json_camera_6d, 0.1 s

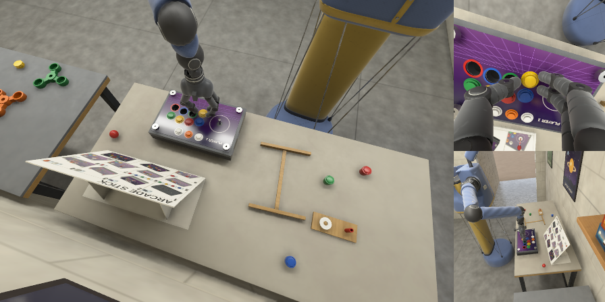R -99 -163 813, 1 39 92, 99 9 -5, 32, tips 0 -28 176, 15 26 178, -15 26 178. Base. Camera 765, -1 -40 -92
{"arm": {"position": [-0.099, -0.163, 0.813], "rotation": [0.101, -0.916, 0.387, 0.995, 0.089, -0.050], "gripper": 0.032, "thumb": [0.000, -0.028, 0.176], "index": [0.015, 0.026, 0.178], "middle": [-0.015, 0.026, 0.178]}, "base": [0.000, 0.000, 0.000]}

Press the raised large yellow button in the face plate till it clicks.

{"arm": {"position": [-0.099, -0.163, 0.812], "rotation": [0.101, -0.916, 0.387, 0.995, 0.088, -0.050], "gripper": 0.034, "thumb": [0.000, -0.028, 0.176], "index": [0.015, 0.027, 0.178], "middle": [-0.015, 0.027, 0.178]}, "base": [0.000, 0.000, 0.000]}
